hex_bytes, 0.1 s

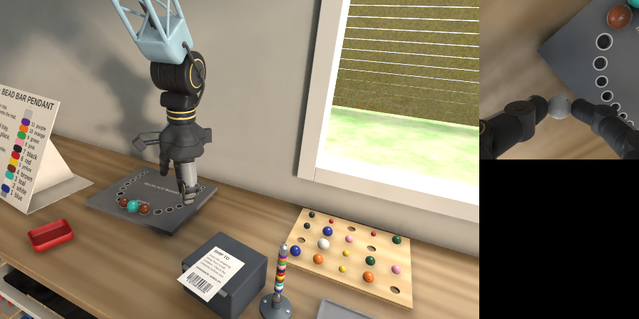R -116 380 587, 0 100 0, -39 0 92, 21, tips 0 -23 176, 30 111 168, 0 22 178, -30 110 167. Camera 480, 2 44 90, 100 -3 0

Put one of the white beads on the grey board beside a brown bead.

8AA8A68087F47F97E9F4A800800800800800800800800800800800800
